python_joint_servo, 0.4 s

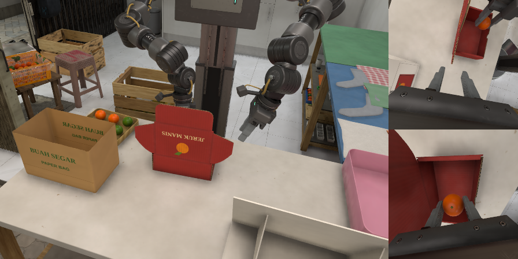R joints 66 4 -81 66 -73 -28 41, 572 -16 896, 16 12 -98, -96 -20 -19, 45. L joints 95 18 -129 60 -40 37 -125, 662 190 1000, -2 -37 -93, -100 0 2, 40. Torso joints 863. Base. Camera 1446 167 1533, -81 -14 -57, -21 98 6
right.servo_j([1.152, 0.078, -1.421, 1.154, -1.282, -0.497, 0.720])
right.gripper.move(0.045)
left.servo_j([1.657, 0.323, -2.246, 1.039, -0.705, 0.646, -2.180])
left.gripper.move(0.040)
torso.move(0.863)
base.move(0.000, 0.000, 0.000)

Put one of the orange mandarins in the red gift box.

right.servo_j([1.108, -0.130, -1.433, 0.741, -1.123, -0.435, 0.678])
right.gripper.move(0.041)
